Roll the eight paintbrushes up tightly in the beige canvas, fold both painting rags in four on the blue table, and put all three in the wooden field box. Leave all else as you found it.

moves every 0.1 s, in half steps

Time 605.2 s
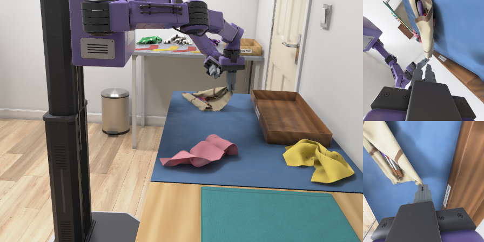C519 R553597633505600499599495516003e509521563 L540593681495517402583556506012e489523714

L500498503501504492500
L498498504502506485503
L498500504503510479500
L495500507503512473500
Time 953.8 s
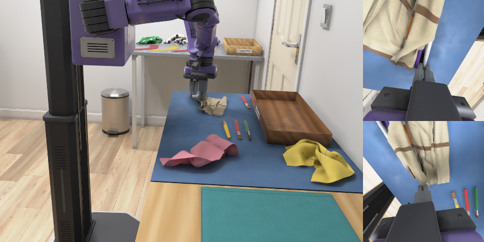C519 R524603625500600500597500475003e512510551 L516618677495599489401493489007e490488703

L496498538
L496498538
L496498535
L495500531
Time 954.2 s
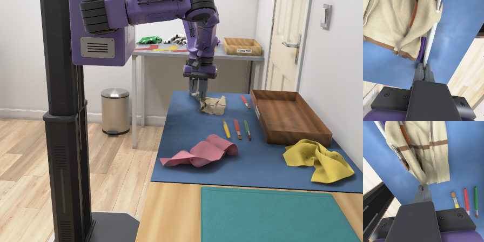C519 R524603625500600500597500475003e512510551 L515618683495599489401493489007e486488707

L495500525
L499500517
L501498510
hold
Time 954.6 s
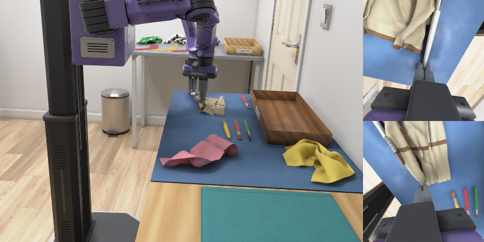C519 R524603625500600500597500475003e512510551 L515618687494599489401493489007e484489709

hold
L500500500
hold
hold
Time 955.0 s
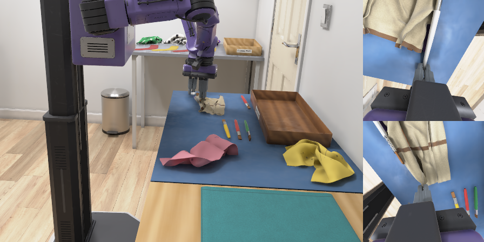C519 R524603625500600500597500475003e512510551 L515618687495599489401493489007e484489709

hold
hold
hold
hold
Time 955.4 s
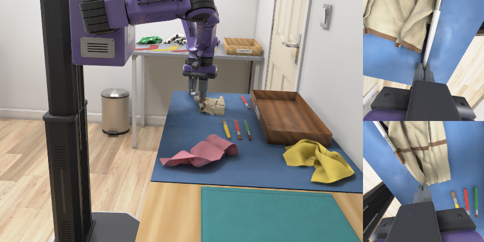C519 R524603625500600500597500475003e512510551 L515618687495599489401493489007e484489709

hold
hold
hold
hold
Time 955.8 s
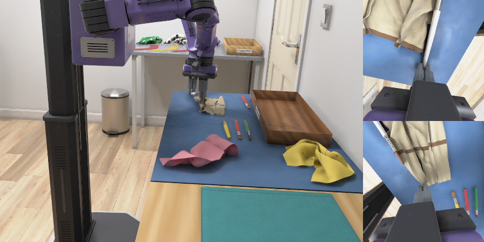C519 R524603625500600500597500475003e512510551 L515618687495599489401493489007e484489709

hold
hold
hold
hold
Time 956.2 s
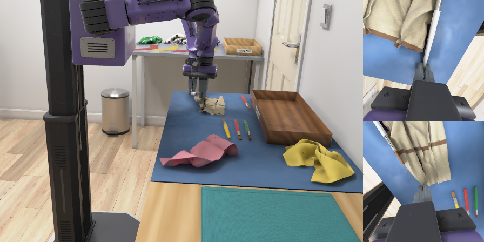C519 R524603625500600500597500475003e512510551 L515618687495599489401493489007e484489709

hold
hold
hold
L500496503500498500500
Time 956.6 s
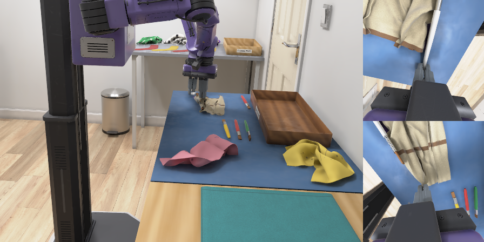C519 R524603625500600500597500475003e512510551 L515618687495599489401493489007e484489709

L500490506
L502478511502494499500
L503472516502490499500
L503472516503482497500
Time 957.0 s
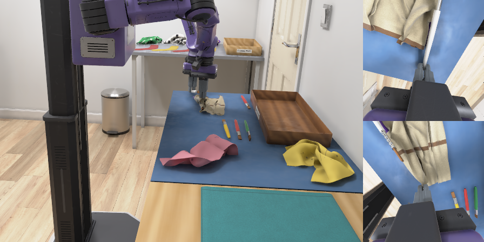C519 R524603625500600500597500475003e512510551 L515615689496599490401494486007e482486710

L501480513503476500500
L502486509503472500500
L504490507503468500500e501486489
L502492506503466500500e504486486
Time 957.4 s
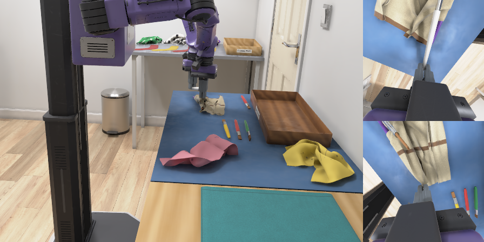C519 R524603625500600500597500475003e512510551 L516612691497600491404495471007e480483708

L502492506504466502500e505486485
L501492504504466502500
L503492503504466502500
L503494503503464500500
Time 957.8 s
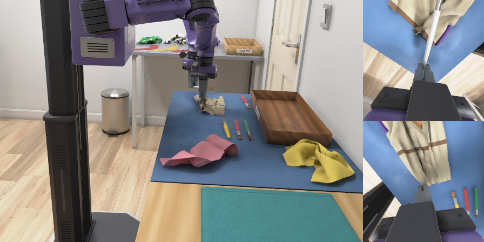C519 R524603625500600500597500475003e512510551 L516611692498600493412495452007e482481705

L503496503503466500500
L501498504503466500500
L501498504504466502500
L503500503504466502500
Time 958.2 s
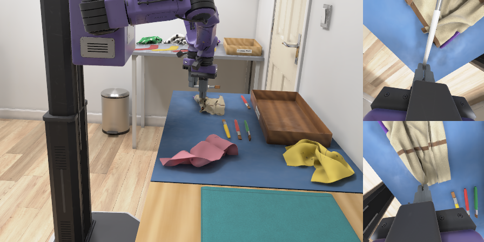C519 R524603625500600500597500475003e512510551 L516611692499600494424496435007e484479702

L503500503505466503500
L503500503505466503500
L503500503505466506500
L503502503505466506500
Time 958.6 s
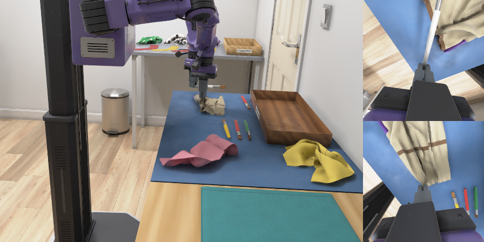C519 R524603625500600500597500475003e512510551 L517611693498600497439496421007e487478697

L503502503504466505500
L503504503504466505500
L503504503504466505500
L504504502505466506500
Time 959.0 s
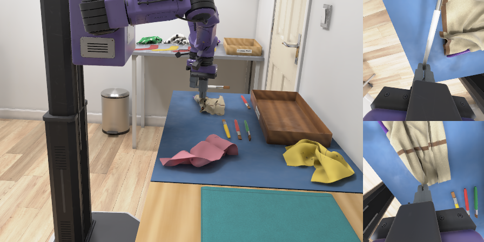C519 R524603625500600500597500475003e512510551 L517611693495600499456497410007e489478694

L504504502507466505500
L503506500507466505500
L503508500504466505500
L503512500504470507500
